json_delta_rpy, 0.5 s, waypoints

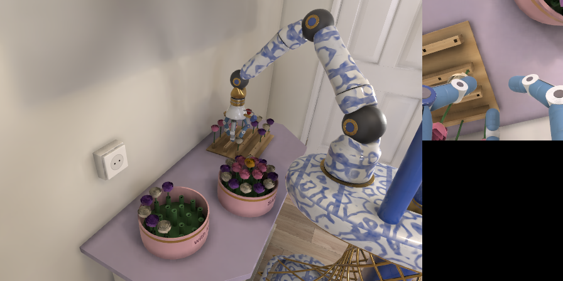R 514 -115 146, 0 1 -100, 70 71 1, 44, tips 0 -30 146, 26 15 146, -26 15 146. Base. Camera 96 815 725, 43 -74 -52, -86 -51 3

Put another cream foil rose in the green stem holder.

{"arm": {"position": {"x": -1.2, "y": -50.7, "z": -15.9}, "rotation": {"roll": -0.3, "pitch": -0.2, "yaw": -0.6}, "thumb": {"thumb_x": 0.0, "thumb_y": -0.1, "thumb_z": 0.0}, "index": {"index_x": -0.7, "index_y": -0.2, "index_z": 0.0}, "middle": {"middle_x": 0.6, "middle_y": 0.0, "middle_z": -0.1}}}
